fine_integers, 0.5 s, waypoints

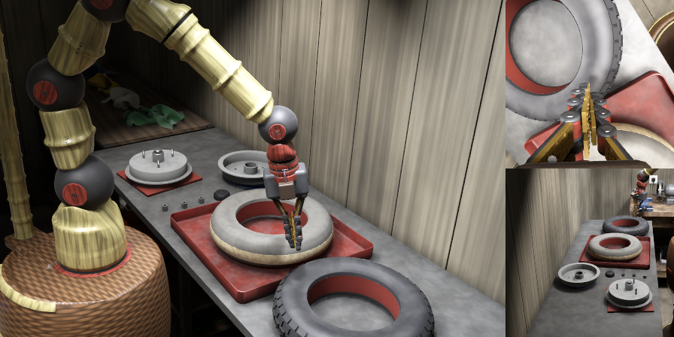R 298 -391 185, 10 -15 -98, -60 78 -18, 0. Base. Camera -600 -960 849, 72 55 -42, 62 -78 3
29832,-39118,18546,-9908,29149,-2660,0,0,0,0

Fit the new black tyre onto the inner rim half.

27902,-40628,14961,-8688,29777,-1938,4400,-1,4,0
